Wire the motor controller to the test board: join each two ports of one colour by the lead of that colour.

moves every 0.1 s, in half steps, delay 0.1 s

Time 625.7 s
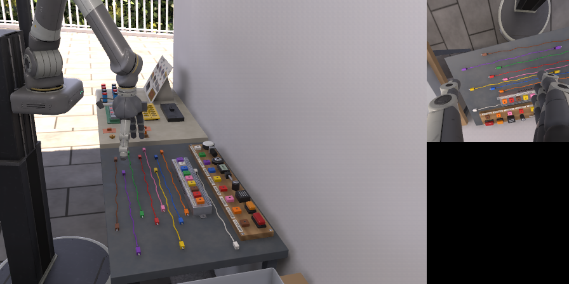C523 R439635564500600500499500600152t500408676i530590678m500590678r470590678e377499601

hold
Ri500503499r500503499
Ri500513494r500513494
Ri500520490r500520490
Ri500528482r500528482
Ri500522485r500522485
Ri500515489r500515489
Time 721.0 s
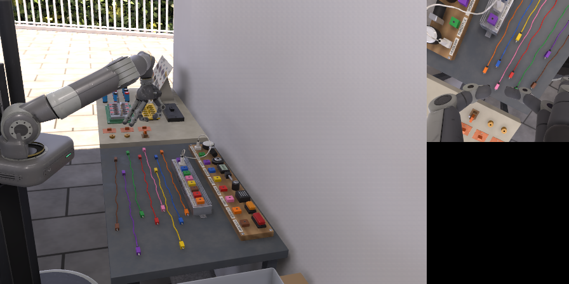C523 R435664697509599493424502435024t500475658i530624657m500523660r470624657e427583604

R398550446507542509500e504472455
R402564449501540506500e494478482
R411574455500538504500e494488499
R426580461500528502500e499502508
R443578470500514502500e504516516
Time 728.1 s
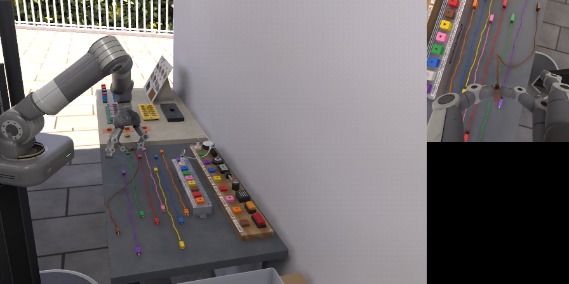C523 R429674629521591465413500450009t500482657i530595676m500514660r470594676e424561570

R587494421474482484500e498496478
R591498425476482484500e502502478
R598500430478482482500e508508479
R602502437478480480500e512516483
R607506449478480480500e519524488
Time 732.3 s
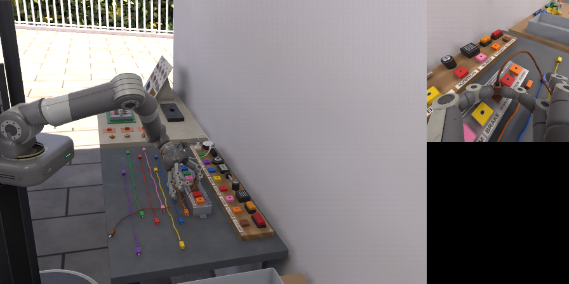C523 R497694601565556449438500422010t500481658i530604672m500514659r470604671e440589563

hold
hold
Rt500504498i500503499m500493497r500503499
Rt500511494i500504498m500483490r500504498
R500504500t500519489i500501500m500472481r500501500
R500506500t500522486i500497502m500468475r500496502
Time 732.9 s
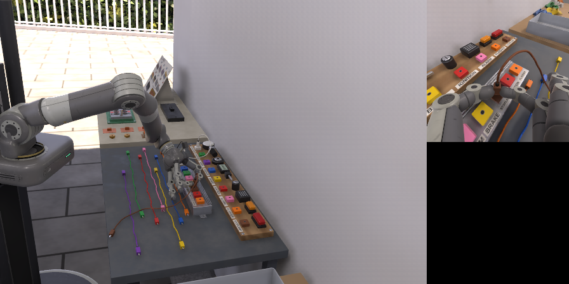C523 R497694601565556448438500422008t500482657i530607670m500513659r470607670e440589564

R498508502t500521487i500495503m500468476r500494503
R498512504r500494503
R498518502i500496502r500494503
R498522502i500497502m500467476r500493503
R500522502i500496502m500467475e506518497
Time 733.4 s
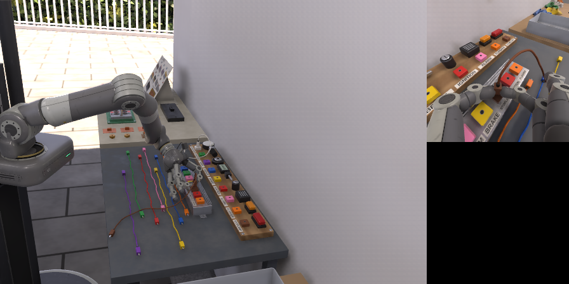C523 R497695601565555448438500422007t500483657i530602673m500514659r470600674e440590564

R500520500
R500518500
hold
Ri500498500m500467476r500499501
hold
R500516500i500498501
R500512500i500498501
R500506498
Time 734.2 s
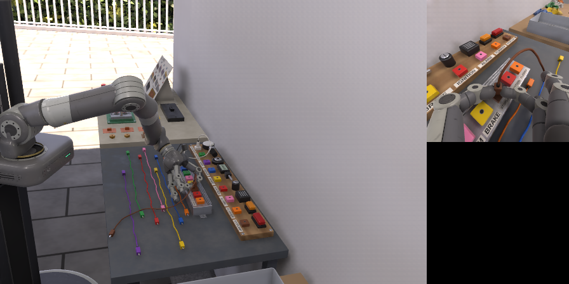C523 R497696601565555448438500422007t500483657i530596675m500514659r470595676e441592564

R500500498502500500500
R500496498
hold
R502496500
hold
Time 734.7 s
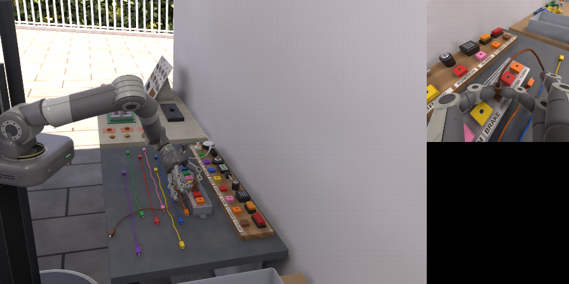C523 R497696601565556449438500422007t500483657i530595676m500514659r470595676e440591564

hold
hold
Rt500511494m500481490
Rt500499500m500499500
Rt500498500m500501500
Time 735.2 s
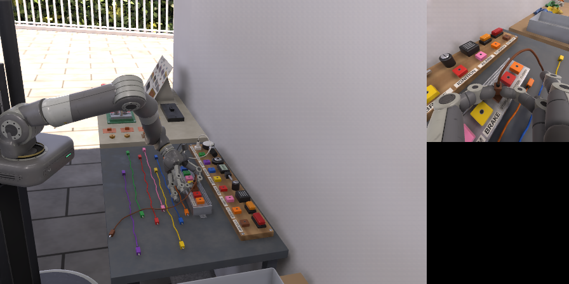C523 R497696601565556449438500422007t500483657i530595676m500514659r470595676e440591564

Rt500497500m500502500
Rt500497499m500503499
Rt500493500i500509496m500507499r500509496
Rt500494500i500517491m500507500r500517491
Rt500497501i500520488m500505501r500519489
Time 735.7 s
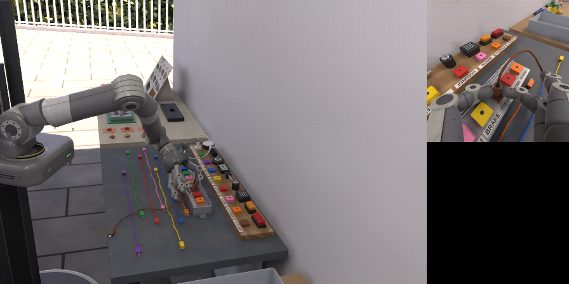C523 R497695600565556449438501422016t500479657i530596676m500518659r470596676e440590564

R498500500t500499501i500519487r500515490
Ri500513490r500513490
Ri500509492r500511491
Ri500505495
R494494505
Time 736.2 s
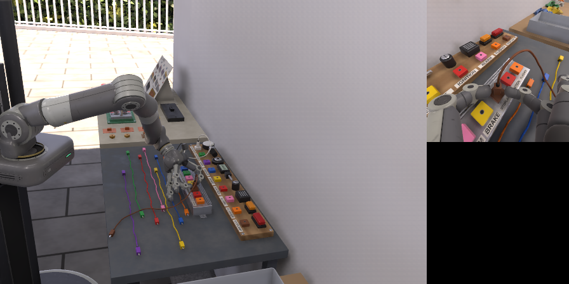C523 R497695601565556449438501422024t500475658i530621660m500523660r470620661e440590564

R487484511r500502498
R476470517e491476509
R464456520i500501500e485464510
R455442515505498508500e477446486
R447432497512492517500e466430439
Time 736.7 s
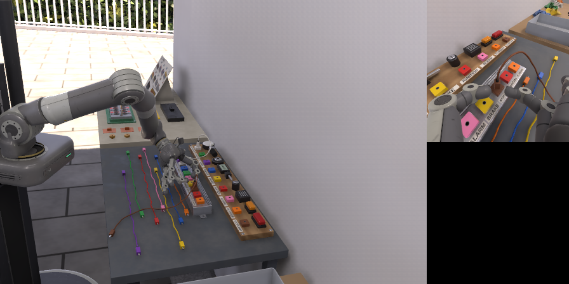C523 R492689604566556449438501421024t500475658i530625657m500523660r470624657e438585566

R449436477517484524500e454422406
R458450466515474527500e441420395
R464462463515468527500e425422397
R466472461513464525500e416430400
R466478457511460525500e410438408
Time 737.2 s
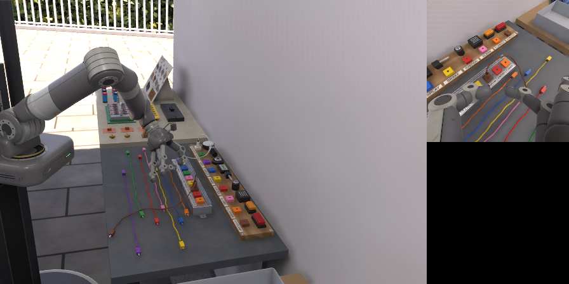C523 R479674599560574469454500411024t500475658i530625657m500523660r470624657e423564542

R467484455509460527500e407446417
R467490455507460527500e410458429
R467494455505460528500e424482423
R467494455503462528500e443514409
R467498451501462528500
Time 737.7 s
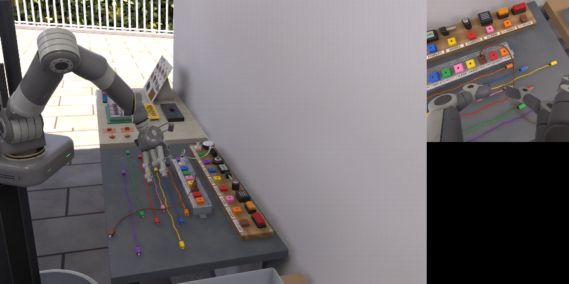C523 R469670588546589495491499400024t500475658i530625657m500523660r470624657e400551521

R467502451499460528500
R463504447497454530500
R458506444493450533500e482562423
R456510440489448533500e492556442
R456514438485446532500e498544462
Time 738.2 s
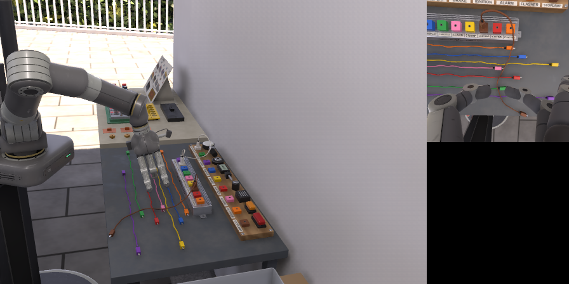C523 R458671574520598506533499405024t500475658i530625657m500523660r470624657e390564497

R453518436486444523500
R447522433491440513500
R445526431495438507500
R447530431496438502500e439562438
R451536437498440500500e438572442
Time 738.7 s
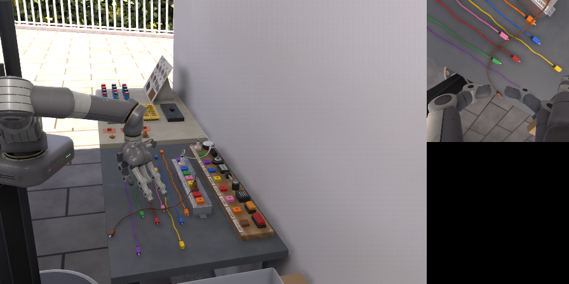C523 R443676556501600501578500438024t500475658i530625657m500523660r470625657e382576483

R452542439498444500500e435572448
R454550442498458502500e438568458
R459558448498474502500e442564468
R470560461498488500500
R481554474
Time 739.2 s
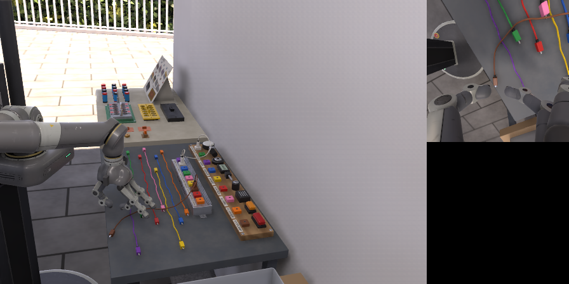C523 R430689539500600501598500479024t500475658i530625657m500523660r470625657e363597469

R491544487
R495532494e499528494
R498518498e500518496
R498506500500500500500
hold
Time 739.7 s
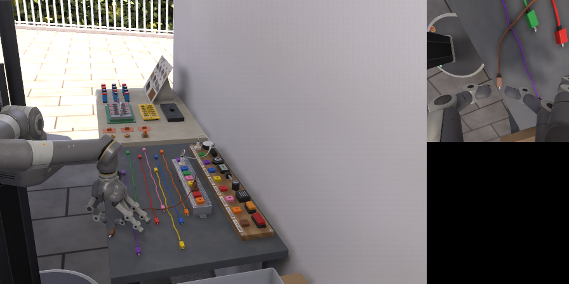C523 R427700535501600500598500480024t500475658i530625657m500523660r470625657e360605467

hold
hold
R504510502500496500500
R509524505500492500500
R509532507500488500500
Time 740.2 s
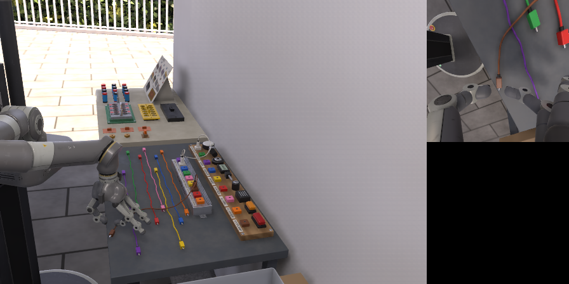C523 R428701536500600500598500482024t500475658i530625657m500523660r470625657e360606467

R505536506498488500500e516534496
R502532502498492500500
R502526500
R500520500
R498516500
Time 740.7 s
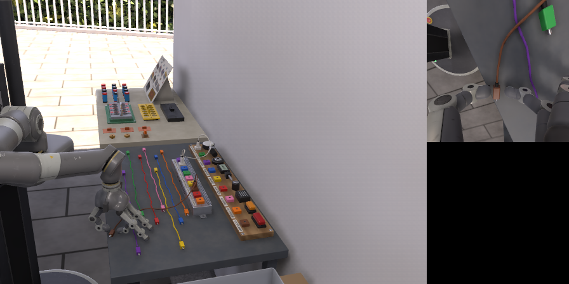C523 R429710537500600500599500489024t500475658i530625657m500523660r470625657e365614467

R500508500
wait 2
Rt500504500m500496500
hold
Rm500496500
Rt500503501m500496501
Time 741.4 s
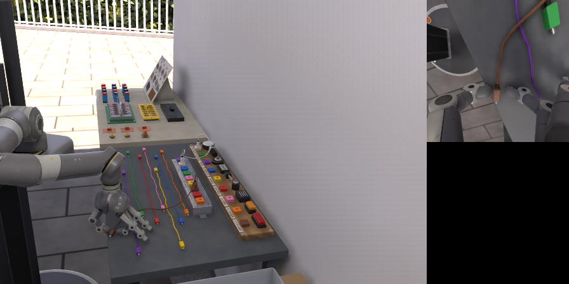C523 R429711537500600500599500489020t500477657i530625657m500520659r470625657e365614467

Rt500503501m500496501
Rm500496501
Rt500503500m500496500
Rt500499500m500499500
Rt500500499i500499501m500498499r500499501
